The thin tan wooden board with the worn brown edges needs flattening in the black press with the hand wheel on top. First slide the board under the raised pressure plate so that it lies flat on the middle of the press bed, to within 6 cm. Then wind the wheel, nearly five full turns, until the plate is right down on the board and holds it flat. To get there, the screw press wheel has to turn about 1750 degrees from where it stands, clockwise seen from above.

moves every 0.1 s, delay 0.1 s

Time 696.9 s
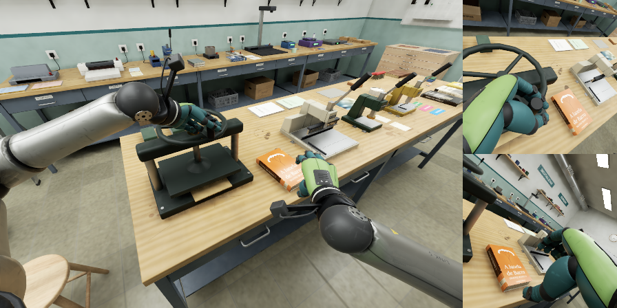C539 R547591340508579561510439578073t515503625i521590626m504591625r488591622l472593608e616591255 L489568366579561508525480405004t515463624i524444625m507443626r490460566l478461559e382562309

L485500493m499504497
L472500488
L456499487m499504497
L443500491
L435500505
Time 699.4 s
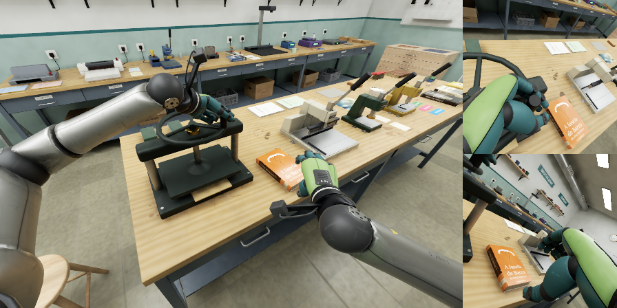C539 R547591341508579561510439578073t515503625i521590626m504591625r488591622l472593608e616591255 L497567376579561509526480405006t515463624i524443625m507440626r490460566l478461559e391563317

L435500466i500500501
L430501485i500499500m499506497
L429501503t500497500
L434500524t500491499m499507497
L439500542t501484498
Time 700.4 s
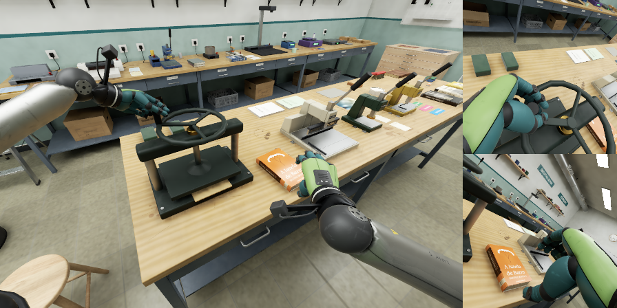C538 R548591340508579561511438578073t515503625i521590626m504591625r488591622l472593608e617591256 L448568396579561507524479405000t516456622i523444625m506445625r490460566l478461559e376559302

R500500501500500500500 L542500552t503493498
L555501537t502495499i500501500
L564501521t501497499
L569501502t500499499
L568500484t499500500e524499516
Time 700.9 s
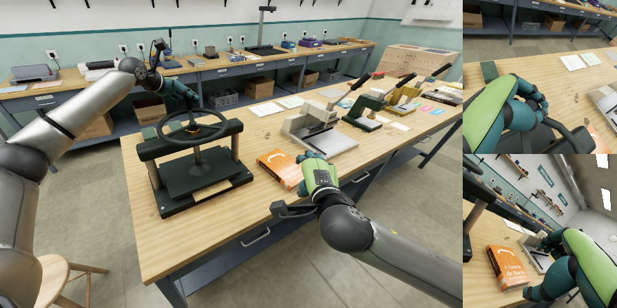C539 R548591340508579561511438578073t515503625i521590626m504591625r488591622l472593608e617591255 L475567416578562508525480405000t518454622i524443625m506444625r490460566l478461559e399562323

R500500500 L559500465t499503501e511498507
L552500450t498507502e502500501
L536500438t498508502e490501494
L518501431e480500487
L494501430e468498478
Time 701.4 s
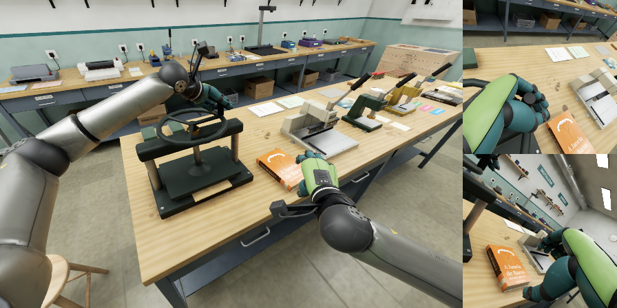C539 R547591341508579561511438578073t515503625i521590626m504591625r488591622l472593608e616591255 L500567393578561508526480405004t516461624i524442626m507441626r490460566l478461559e398561322

R499500499 L476501432m499503498
L459501441i500502500m499504498
L445501454m499505497
L435501470m499506497
L429501486
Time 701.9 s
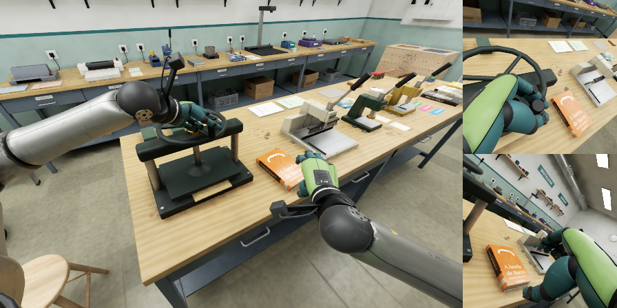C539 R547591340508579561511438578073t515503625i521590626m504591625r488591622l472593608e616591255 L482567364579561509526480405007t515464625i524444625m506441626r490460566l478461559e373557298

L430501507i500499500m500507497
L432501525t501491499
L442501544t502483497m500505498
L455502559t505473496m500499501
L477504569t511463495m500497502
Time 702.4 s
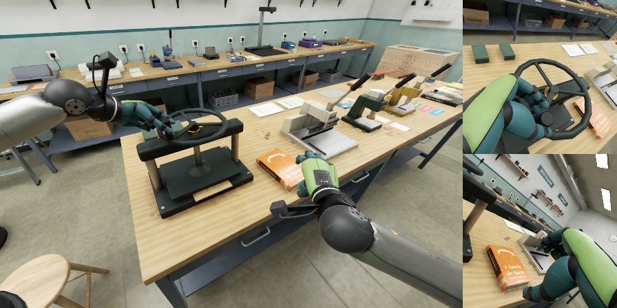C538 R548591341508579561511438578073t515503625i521590626m504591625r488591622l472593608e617592256 L450567375579561507525480405027t504488626i524443625m506448623r490460566l478461559e366553285

R501501503 L497504570t512468493m500496502e527514551
L509501561t506482494
R499500500 L519500550t504489496
L521500536t503493498
L517500523t502496499i500501500
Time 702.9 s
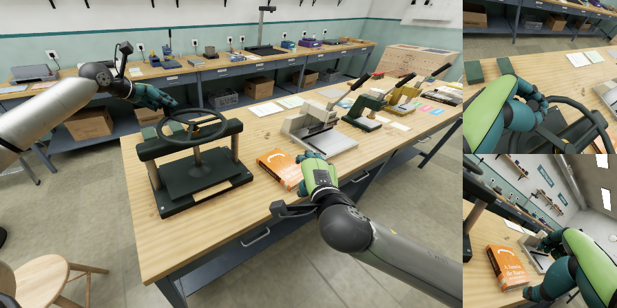C539 R547591341508579561511438578073t515503625i521590626m504591625r488591622l472593608e616592256 L451568404579561507525479405000t517454622i524443626m506444626r490460566l478461559e379559306

L508500511t501497500
Lt501498500
Lt500498500
Lt500498499
Lt499501500i500498500m500498500
L498500500t499508500i500493500m500493500
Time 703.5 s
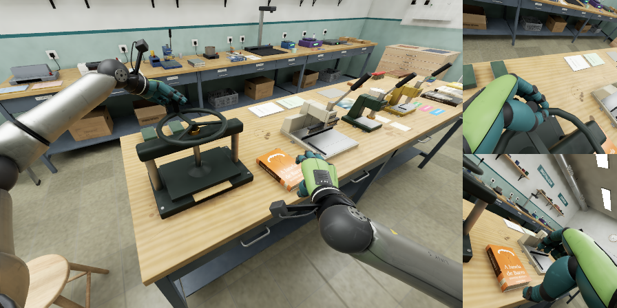C538 R547591341508579561511438578073t515503625i521590626m504591625r488591622l472593608e616592256 L457567410578561508526480405000t517458623i524444626m506444626r490460566l478461559e384560312

L498499500t499516500i500487500m500487500
L498498499t499523500i500485500m500484500
L499496499t499523500i500482500m500482500
L499489499t499520501i500482500m500482500
L498481499t499518501i500482500m500482500
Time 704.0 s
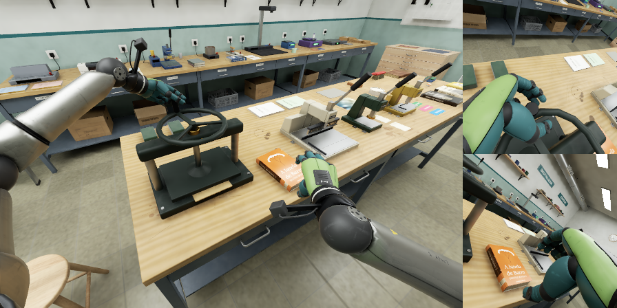C539 R547591340508579561511438578073t515503625i521590626m504591625r488591622l472593608e616592255 L456566410579561508525479406045t515484624i524424626m506423626r490460566l478461559e385559312

L498475499t500516501i500484500m500484500
L497472499t500511500
L495470496
L492471491
L486474482e489490490
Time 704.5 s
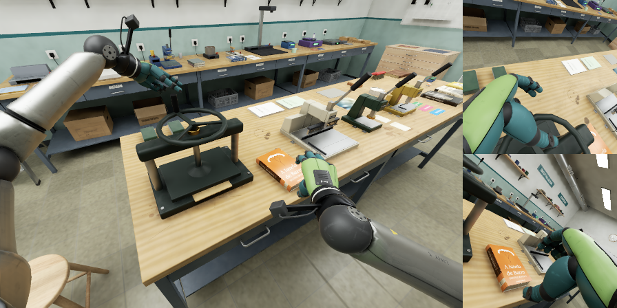C539 R547591340508579561511438578073t515503625i521590626m504591625r488591622l472593608e616592255 L454553409579561508525479406082t515502625i524405626m506404626r490460566l478461559e386556313

L481480474e482492481
L478483468
L478486467
L479487467
L479488469
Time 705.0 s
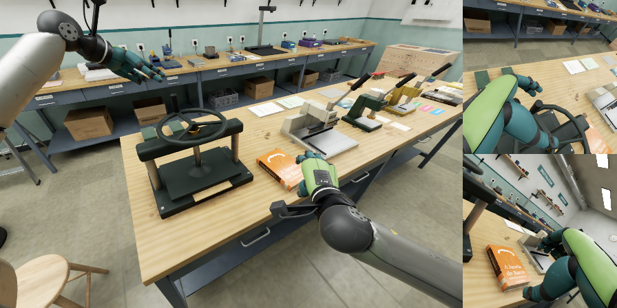C539 R547591340508579561511438578073t515503625i521590626m504591625r488591622l472593608e616592255 L444542395579561508526480406083t515503625i524405626m506404626r490460566l478461559e377552304

L483491476
L489494484
L495497492
hold
hold
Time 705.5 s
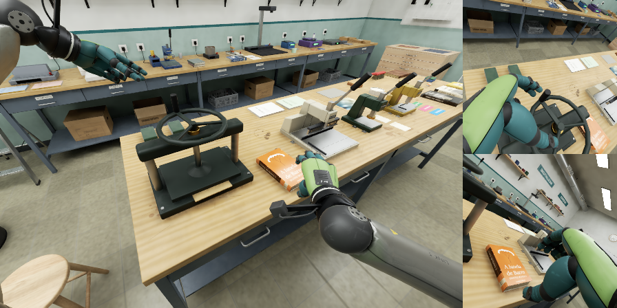C539 R547591340508579561511438578073t515503625i521590626m504591625r488591622l472593608e616592256 L437538384579561508526479406083t515503625i524405626m506404626r490460566l478461559e371552294

hold
hold
L500500500
hold
hold
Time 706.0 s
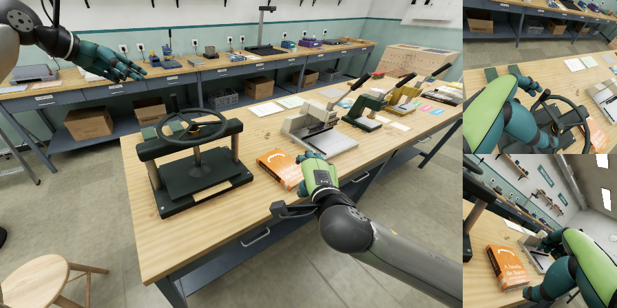C539 R547591340508579561511438578073t515503625i521590626m504591625r488591622l472593608e616592255 L437538384579561508526479406083t515503625i524405626m506404626r490460566l478461559e371552294

hold
hold
hold
hold
hold
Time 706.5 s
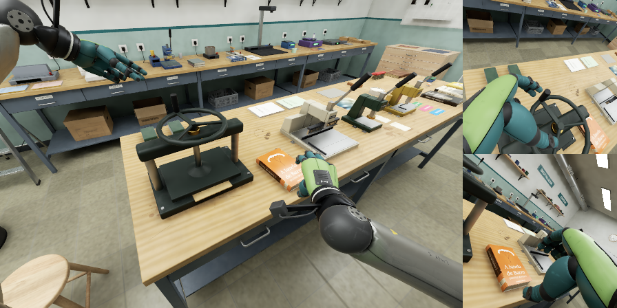C539 R547591340508579561511438578073t515503625i521590626m504591625r488591622l472593608e616592255 L437538384579561508526479406083t515503625i524405626m506404626r490460566l478461559e371552294

done
